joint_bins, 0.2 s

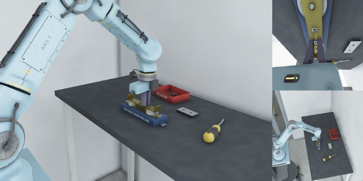R joints -19 36 -18 96 -2 59 60, 589 64 62, -1 0 -100, 99 16 -1, 10. Torso joints 433. Base. Camera 9 -577 412, 60 73 -33, 77 -63 1

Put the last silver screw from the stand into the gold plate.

113 131 104 130 146 130 197 2 128 128 128 128
